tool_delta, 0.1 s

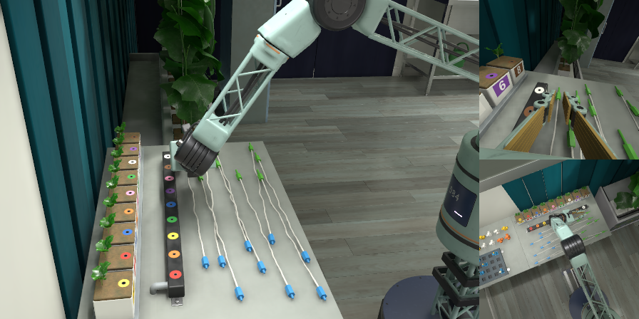R -140 715 1283, -16 50 85, 98 0 19, 21. Base. Camera 1583, 2 49 87, 100 -4 0

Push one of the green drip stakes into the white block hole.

R500499527500500500500 B500500500
